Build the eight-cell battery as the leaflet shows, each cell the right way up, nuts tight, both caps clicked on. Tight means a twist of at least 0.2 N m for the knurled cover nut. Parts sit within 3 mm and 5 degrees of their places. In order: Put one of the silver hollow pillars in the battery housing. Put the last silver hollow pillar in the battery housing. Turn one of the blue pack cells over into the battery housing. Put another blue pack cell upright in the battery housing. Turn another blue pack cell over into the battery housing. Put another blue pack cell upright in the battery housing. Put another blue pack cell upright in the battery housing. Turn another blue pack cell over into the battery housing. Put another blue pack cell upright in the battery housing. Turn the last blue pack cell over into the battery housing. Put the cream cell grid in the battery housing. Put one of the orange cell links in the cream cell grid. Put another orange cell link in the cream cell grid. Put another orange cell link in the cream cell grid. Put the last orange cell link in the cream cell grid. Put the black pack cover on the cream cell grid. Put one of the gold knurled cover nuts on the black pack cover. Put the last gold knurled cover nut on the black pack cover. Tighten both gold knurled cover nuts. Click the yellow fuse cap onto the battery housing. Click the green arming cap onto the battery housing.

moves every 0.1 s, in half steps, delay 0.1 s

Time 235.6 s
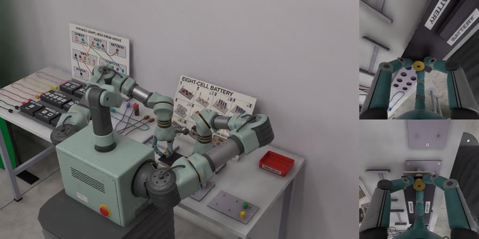C534 R516788597500600500413500451027t500480645i519507645m481513646e557705545 L476788626500600500545500411026t500520645i516484645m480493645e413707649

R498498498500434500500 Lt500503501
Li502501501
hold
hold
hold
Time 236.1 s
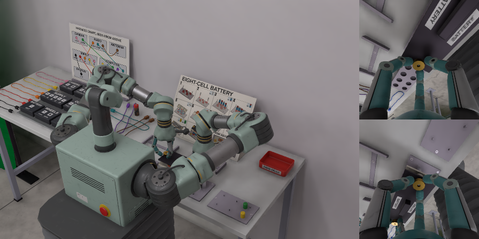C534 R516788597500600500437500423027t500479645i519507645m481513646e556703545 L476788626500600500545500411028t500522646i517486646m480491646e413707649

R498498498500502498500t500502501i497503501m502497500 L498500498500504500500t500498501i500504501m503499501
R498498498500506498500t500498501i496502501m503496500 L498500498500508500500t500497501i499505501m504500501
R498498498500514500500 L498500498500514500500t500496501i498504501
R498498498500520500500i497500500m503497500 L498500498500520500500t500499500i500502500m501500500
R500498498500530500500t500505499i494498498m505497498 L498502498500530500500t500492496i490507494m511505494
R500498500502538500500t500515494i484492491m515491491 L498502498500538500500t500485492i481512488m520510488
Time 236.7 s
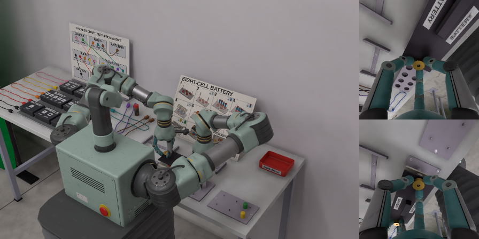C534 R516788597500600500432500426025t500478646i517509647m483510647e556704545 L477788626500600500540500408023t500519647i517489647m482491647e413707649

R500498500502546500500t500522489i474486483m525485483 L498500498500546500500t500484491i480513487m522511487
R498498500500548500500t500519490i475487483m523485484 L498498498500548500500i481514488m522509488
R498496498500548500500t500517491i475489484m521484485 L498498498500550500500t500485492i481516487m524508487
R498496498500548500500i475492485m519483486 L498498498500548500500t500484492i481518486m525507486
R500496498500550500500i474493485m518482486 L498498498500548500500i482520486m527505486
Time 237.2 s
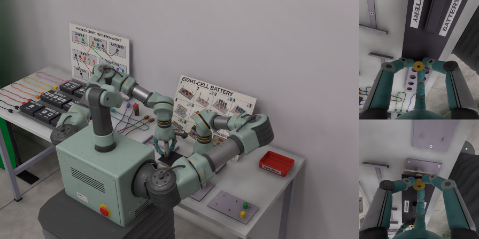C534 R516788597500600500412500452019t500482645i517504645m487513645e557706545 L477788625500600500507500400020t500516645i513486645m482496645e414706648

R498496498500550500500i473494485m517480486 L498498498500548500500m527504486
R498496498500550500500 L498498498500550500500i484522487m528503486
R498496498500550500500i472495485m514478487 L498498498500550500500i486524487m528502486
R498496498500550500500i472496485m513476487 L498498498500550500500
R500496502502548500500i475498486m513475486 L498498498502550500500i488526487m529501486
